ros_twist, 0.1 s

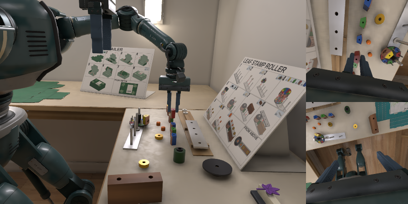R 317 -153 305, 0 0 -100, 0 -100 0, 110. L 526 108 74, 1 -1 -100, -99 13 -1, 17. Base. Camera 410 -676 328, 5 96 -28, 100 -4 3

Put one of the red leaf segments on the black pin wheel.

right_twist: {linear: {x: 0.000, y: 0.000, z: 0.000}, angular: {x: 0.00, y: 0.00, z: 0.00}}
right_gripper: {position: 0.110}
left_twist: {linear: {x: -0.016, y: 0.008, z: 0.090}, angular: {x: 0.02, y: -0.05, z: -1.67}}
left_gripper: {position: 0.015}
cmd_vel: {linear: {x: 0.000, y: 0.000}, angular: {z: 0.00}}
